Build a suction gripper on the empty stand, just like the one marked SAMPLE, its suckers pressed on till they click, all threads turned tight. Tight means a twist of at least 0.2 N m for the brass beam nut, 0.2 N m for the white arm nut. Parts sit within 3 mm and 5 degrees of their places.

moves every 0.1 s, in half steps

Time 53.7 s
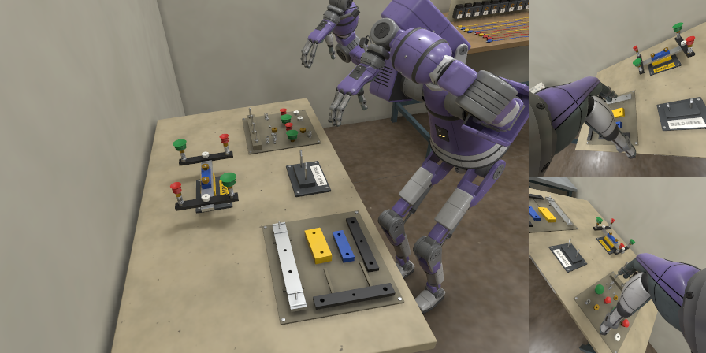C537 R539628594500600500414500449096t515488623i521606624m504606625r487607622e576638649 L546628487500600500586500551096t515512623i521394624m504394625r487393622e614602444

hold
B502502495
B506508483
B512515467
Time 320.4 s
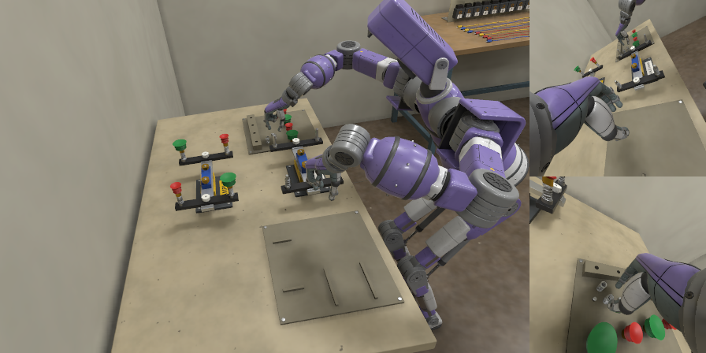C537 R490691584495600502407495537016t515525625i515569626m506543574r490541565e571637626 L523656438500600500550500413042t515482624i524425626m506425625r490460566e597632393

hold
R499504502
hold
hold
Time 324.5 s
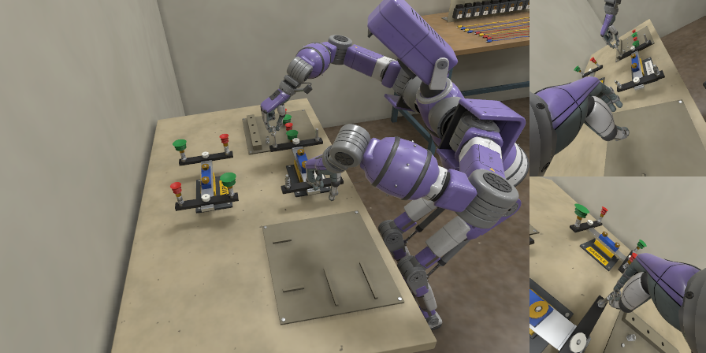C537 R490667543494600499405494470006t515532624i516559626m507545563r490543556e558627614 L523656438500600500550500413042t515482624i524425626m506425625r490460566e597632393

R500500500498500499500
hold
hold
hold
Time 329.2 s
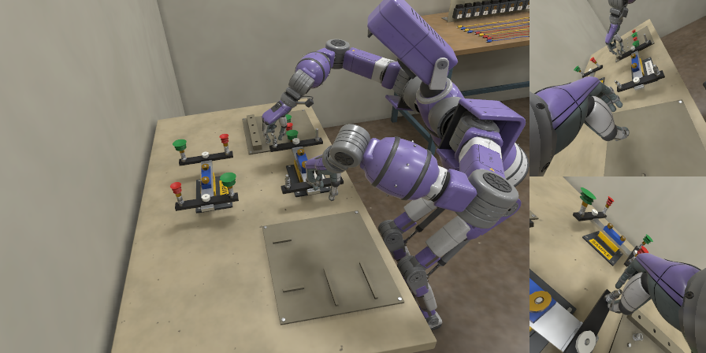C537 R490676542493600504405494469016t515525625i515568625m506544574r490540566e557629613 L523656437500600500550500413042t515482624i524425626m506425625r490460566e597633393

R494468523498484499500e518492516
R491490541499474497500e526510530
R487512553499466497500e529518533
R485526558498462499500
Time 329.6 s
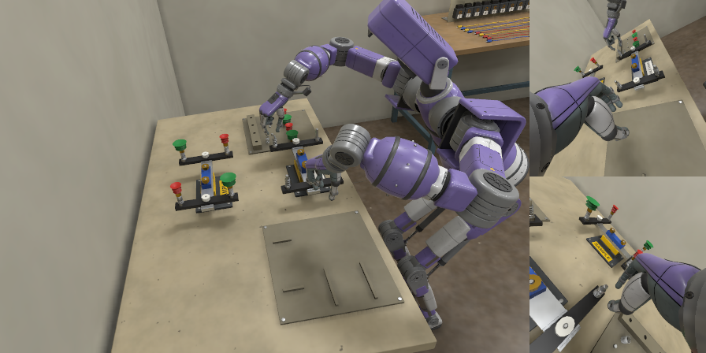C537 R488673550493600502412495453016t515525625i515568625m506544574r490540566e562630618 L523656438500600500550500413042t515482624i524425626m506425625r490460566e597632393

R487530559498462499500
R487530559499462497500
R487532559499462497500
R485532558498462499500
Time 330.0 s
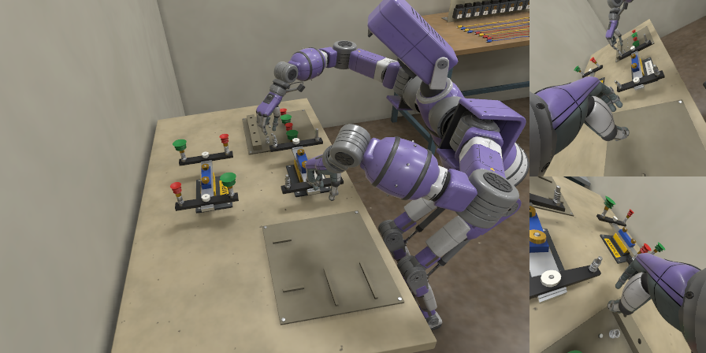C537 R486680563495600499428495430016t515525625i515568625m506544574r490540566e566636622 L523656437500600500550500413042t515482624i524425626m506425625r490460566e597632393

R487532559498460499500
R487532559499460497500
R486532556499462497500
R489532547499468497500
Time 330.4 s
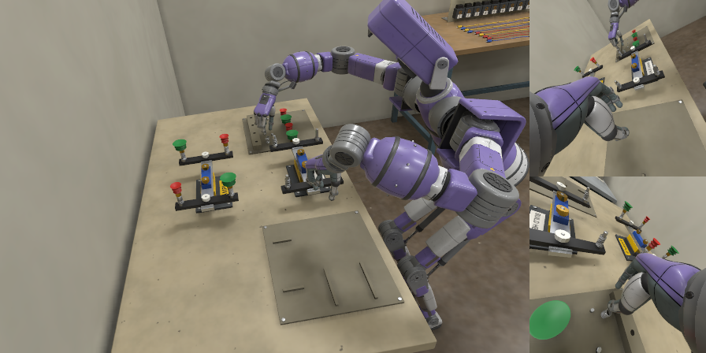C537 R483687575497600496451495413016t515525625i515568625m506544574r490540566e564641621 L523656438500600500550500413042t515482624i524425626m506425625r490460566e597632393

R493534535500476500500
R496528520500486500500
R497514510
hold
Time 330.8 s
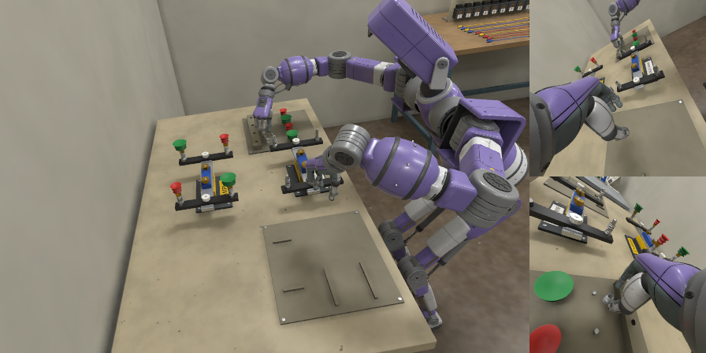C537 R482692580498600495462494408016t515525625i515568625m506544574r490540566e561644618 L523656437500600500550500413042t515482624i524425626m506425625r490460566e597632393

hold
R499516497502500501500
R499532496e498504499
R501534496
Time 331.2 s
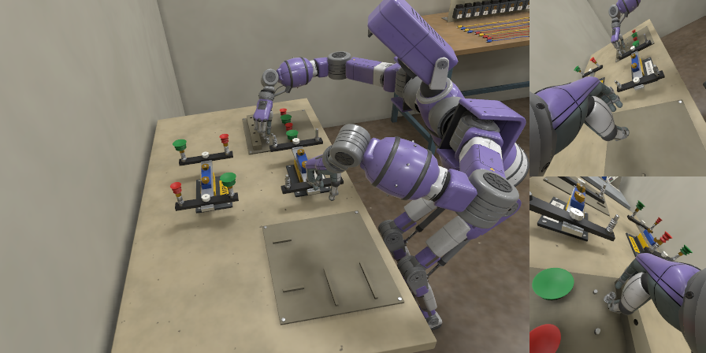C537 R482696580498600495462495408016t515525625i515568625m506544574r490540566e561644618 L523656437500600500550500413042t515482624i524425626m506425625r490460566e597633393

R500524500
R500514500
hold
hold
Rt500503500i500498500
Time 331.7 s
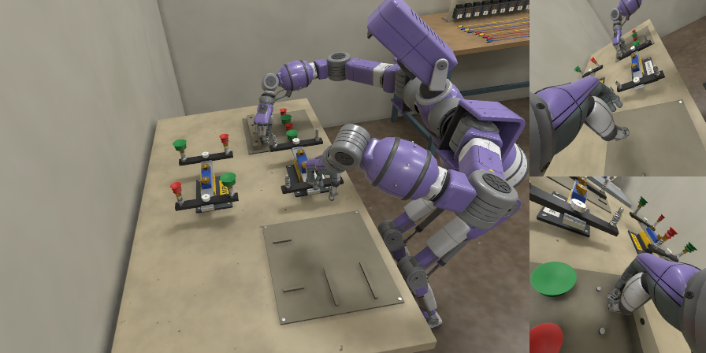C537 R482699580498600495462495408016t515525625i515568625m506544574r490540566e561645618 L523656437500600500550500413042t515482624i524425626m506425625r490460566e597633393

Rt500506500i500496500
hold
Rt500505500i500496500
Rt500505500i500496500
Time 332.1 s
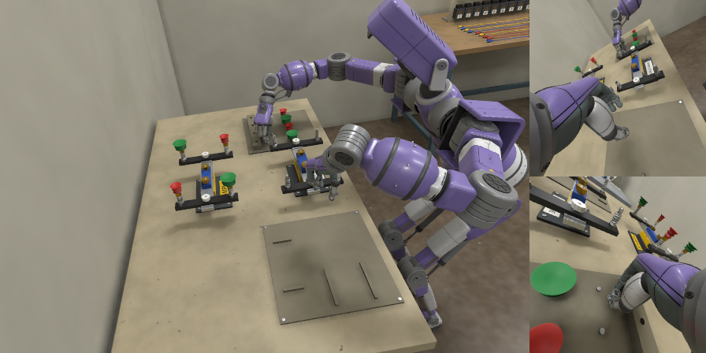C537 R482699580498600495462495408009t515530625i515564625m506544574r490540566e561645618 L523656437500600500550500413042t515482624i524425626m506425625r490460566e597633393

Rt500505500i500496500
Rt499505500i500496500
Rt500503499i500497499
Rt500507498i501493498m500500498r500500498
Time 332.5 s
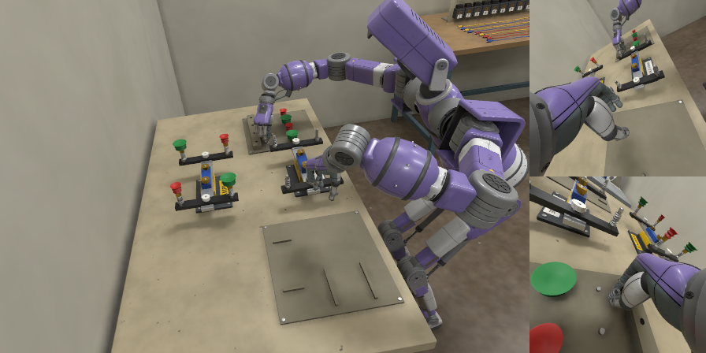C537 R482699580498600495462495408005t515533625i515562626m506544574r490540566e561645618 L523656437500600500550500413042t515482624i524425626m506425625r490460566e597633393

Rt501508497i501492497m500500497r500500497
Rt501510497i501491497
Rm500500497r500500497
Rm500500497r500500497
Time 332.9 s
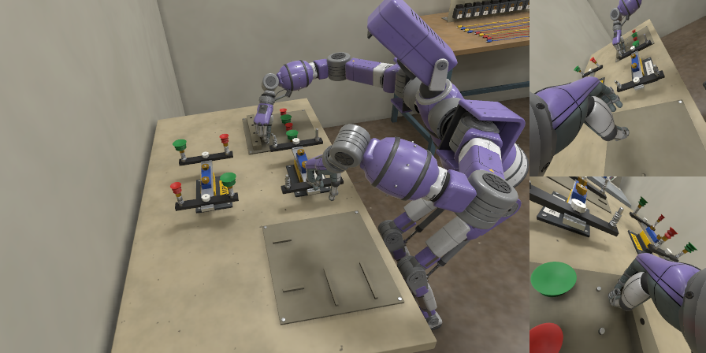C537 R482699580498600495462495408004t515534624i515561625m506544571r490540562e561645618 L523656437500600500550500413042t515482624i524425626m506425625r490460566e597633393

Rm500500497
Rm500500497r500500497
R500496500
R505476497m500500497r500501497
R516454490
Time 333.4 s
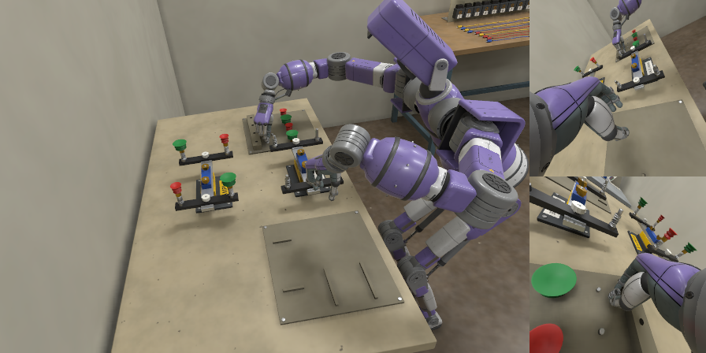C537 R482697580498600495462495408004t515534624i515561625m507544567r490540559e561645619 L523656437500600500550500413042t515482624i524425626m506425625r490460566e597633393

R542446474
R567450457i501492498m500500497r500501499
R577450450
R580450448e546478532
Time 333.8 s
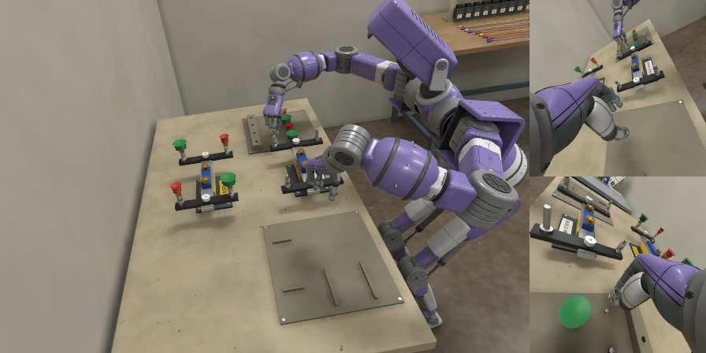C537 R495686571497600496462495408004t515534624i515562625m507544564r490542557e570641625 L523656437500600500550500413042t515482624i524425626m506425625r490460566e597633393

R582450449501498498500i501491498m500501499r500501499
R582450449
R583450447
R580452448
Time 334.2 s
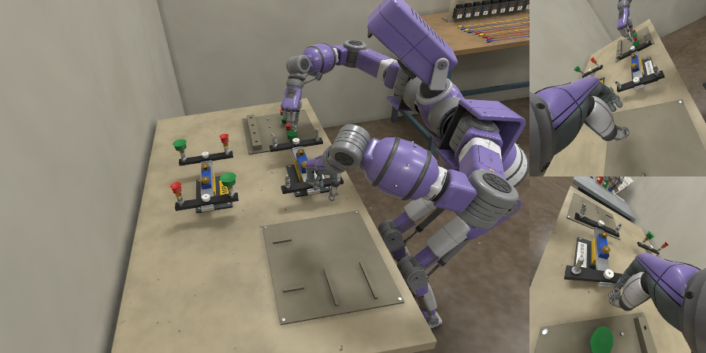C537 R512675560498600496462496407004t515534624i515562626m507545563r490543556e577637630 L523656437500600500550500413042t515482624i524425626m506425625r490460566e597633393

R580452448
R574456453
R559476462
R538500474
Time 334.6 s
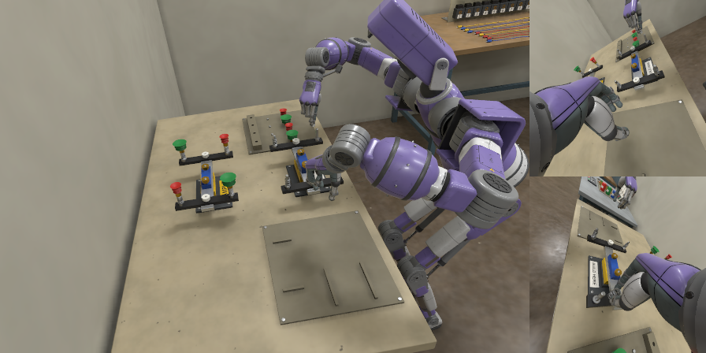C537 R528667550498600496462496407004t515534624i515562626m507545563r490543556e581636631 L523656437500600500550500413042t515482624i524425626m506425625r490460566e597633393

R517506487
hold
hold
R500500500
hold
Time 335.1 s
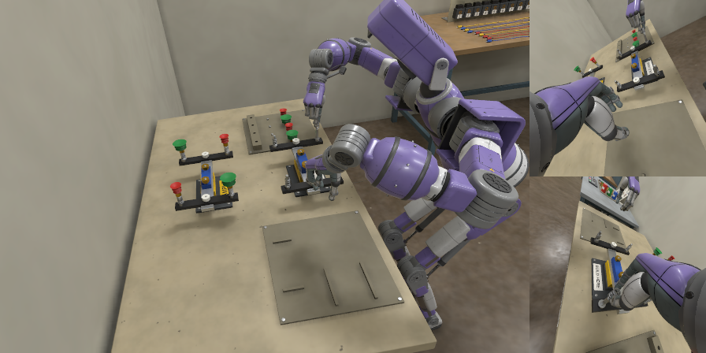C537 R530667548498600496462496407004t515534624i515562626m507545563r490543556e581636631 L523656437500600500550500413042t515482624i524425626m506425625r490460566e597633393

R499504502498500499500
R497508503496500499500
R497512503
R499512502
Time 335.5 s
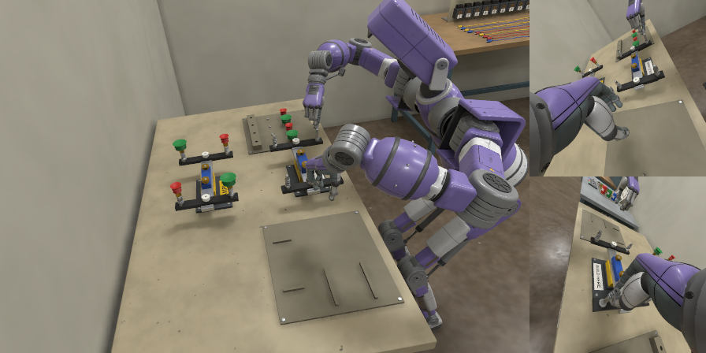C537 R530669549499600494462494407004t515534624i515562626m507545563r490543556e581637632 L523656438500600500550500413042t515482624i524425626m506425625r490460566e597633393

R500510500
R500512500
R500512500
R500512500
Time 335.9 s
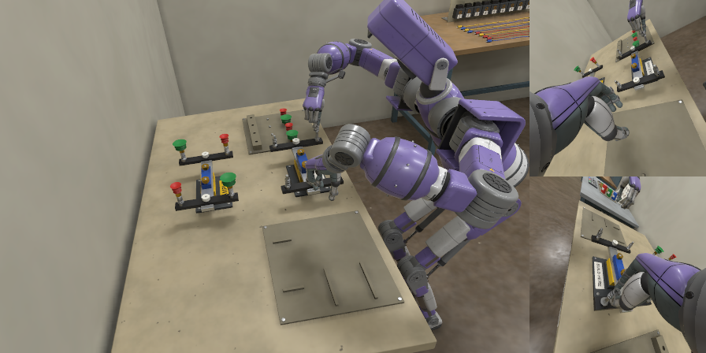C537 R530672549499600494462494408004t515534624i515562626m507545563r490543556e582637632 L523656437500600500550500413042t515482624i524425626m506425625r490460566e597633393

R500512500
R500512500
R500510500
R500512500
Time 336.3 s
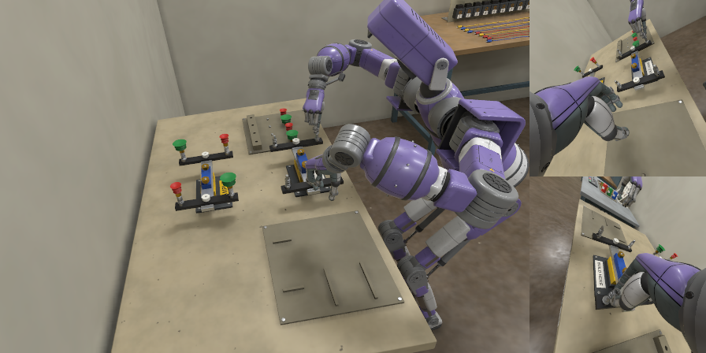C537 R530674549499600494462494408004t515534624i515562626m507545563r490543556e582638632 L523656437500600500550500413042t515482624i524425626m506425625r490460566e597633393

R500512500
R500512500
R500510500
R500510500
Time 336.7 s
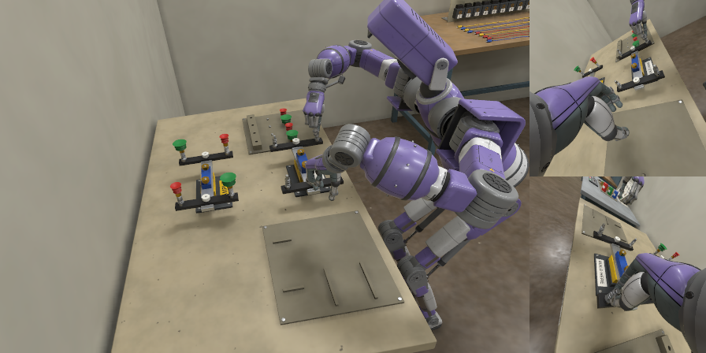C537 R530677549499600494462494408004t515534624i515562626m507545563r490543556e582639632 L523656437500600500550500413042t515482624i524425626m506425625r490460566e597633393

R500512500
R500512500
R500512500
R500510500
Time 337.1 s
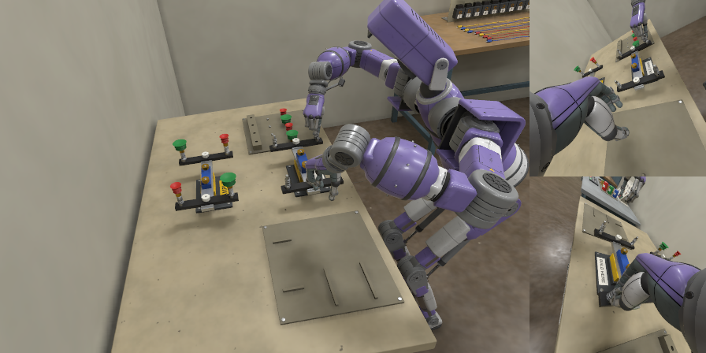C537 R530679549499600494462494408004t515534624i515562626m507545563r490543556e583639632 L523656437500600500550500413042t515482624i524425626m506425625r490460566e597633393

hold
R500500500
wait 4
Rt501508498i502490497
Rt501506499i501493498
Rt500502499i500498499
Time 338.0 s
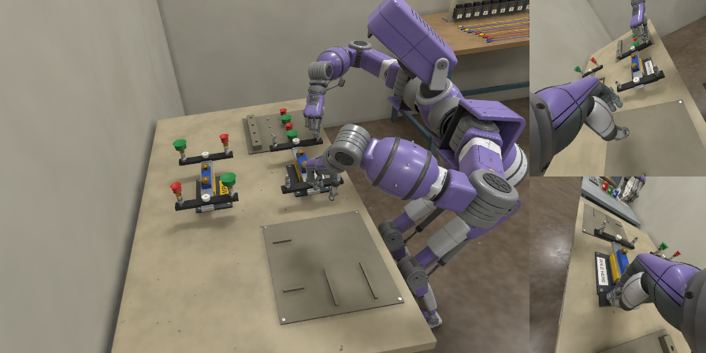C537 R530679549499600494462494408005t515533625i515562625m507545563r490543556e583639632 L523656437500600500550500413042t515482624i524425626m506425625r490460566e597633393

Rt500500499i500501500
Rt500499500i500502500
Rt500498500i500502500
Rt500498500i499502500
Rt500494500i499505500m500499502r500499502
Rt500494500m500501504r500499505
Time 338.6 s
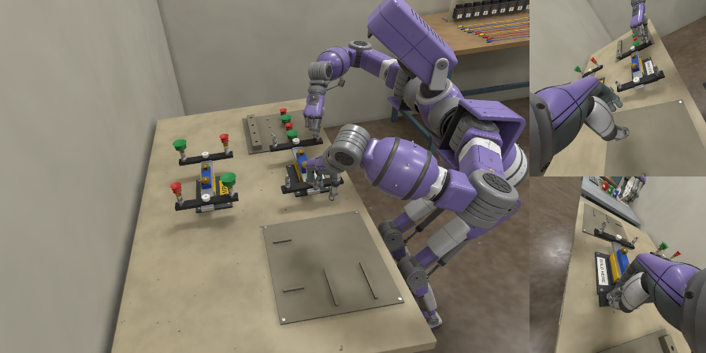C537 R530679549499600494462494407012t515529624i515567626m507545564r490542557e583639632 L523656437500600500550500413042t515482624i524425626m506425625r490460566e597633393

Ri500503500m500500505r500499505
Rm500497505r500499506
Rm499498506r500499505
Rm499500504r500499504
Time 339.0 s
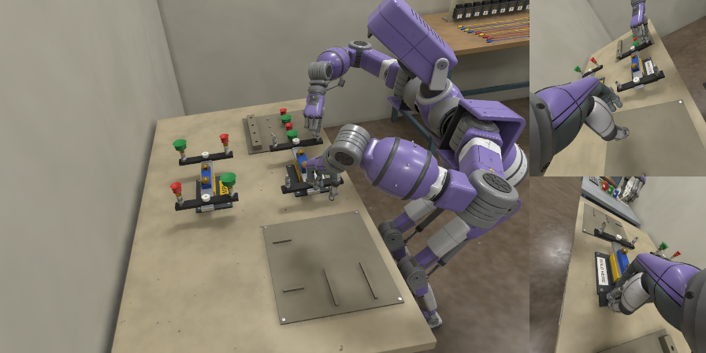C537 R530679549499600494462494408015t515526624i515569626m506543571r490541564e583639632 L523656437500600500550500413042t515482624i524425626m506425625r490460566e597633393

Rm500501504
Rr500500501
Rm500500502r500500501
R499496502
R499478502
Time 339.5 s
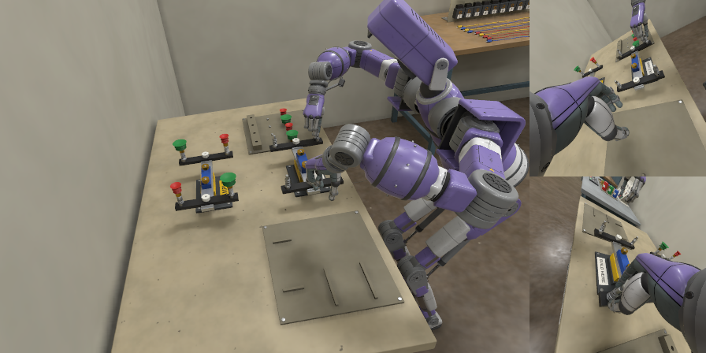C537 R530679549499600494462494407016t515526624i515569626m506544574r490540566e583639632 L523656437500600500550500413042t515482624i524425626m506425625r490460566e597633393

R497460503500502500500t500497500i500502500m500500501
R489454522503504499500t500492500i500507500
R476458547503506499500
R464488570503506499500
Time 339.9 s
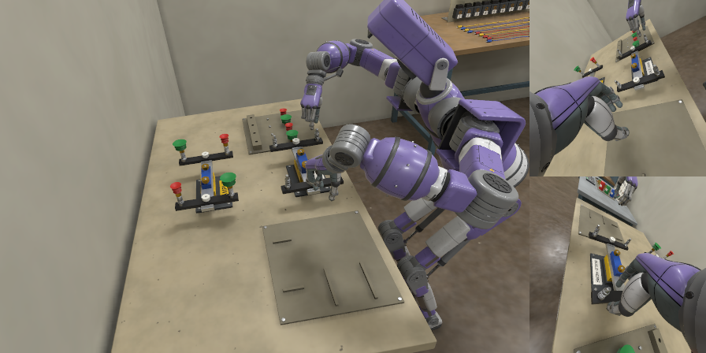C537 R527670554499600495460495408024t515520624i515574626m506544574r490540566e583638633 L523656437500600500550500413042t515482624i524425626m506425625r490460566e597633393

R458522585503508499500
R454540588503510499500
R452542589504510499500
R454540588504510501500
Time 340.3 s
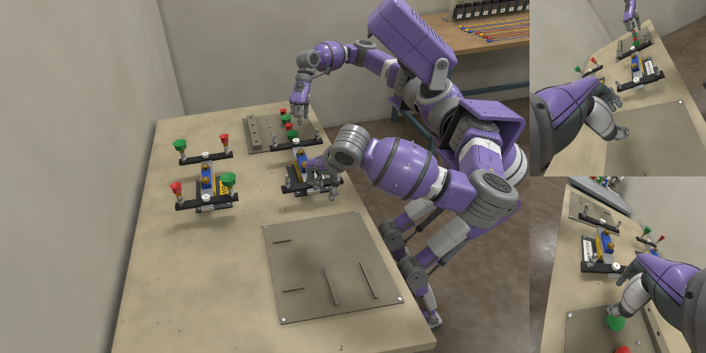C537 R517676573500600497454497411027t515518624i515576626m506544574r490540566e588640635 L523656438500600500550500413042t515482624i524425626m506425625r490460566e597633393

R454540590504510501500
R454540590504510499500
R459538581504508499500
R470536560502506501500
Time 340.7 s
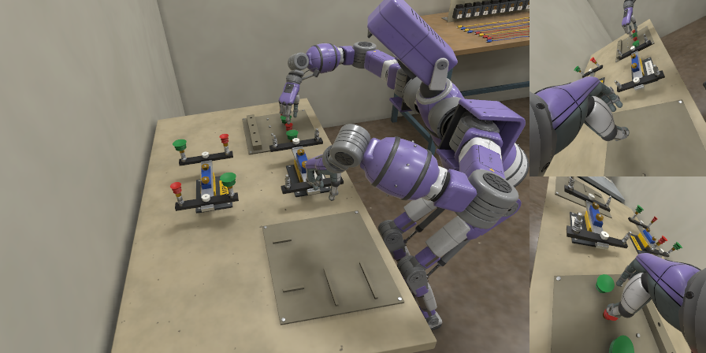C537 R508685592500600499448499415027t515518624i515576626m506544574r490540566e588642635 L523656438500600500550500413042t515482624i524425626m506425625r490460566e597633393

R483532534502504501500
R491520516
hold
hold
